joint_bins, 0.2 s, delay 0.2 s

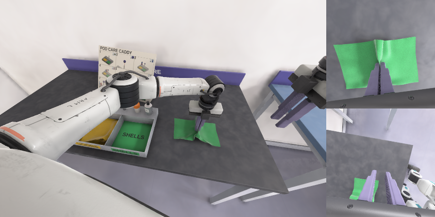R joints 112 40 -106 85 -74 90 119, 520 -240 224, 1 0 -100, -97 -23 -1, 24. L joints 79 3 -91 59 -99 83 72, 533 -5 33, 0 0 -100, 25 -97 0, 2. Torso joints 387. Base. Head 22 46. Camera 145 30 537, 64 26 -72, 37 -93 0

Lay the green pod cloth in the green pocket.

128 128 128 128 128 128 128 48 140 130 134 134 135 140 131 0 128 128 128 128 128 128
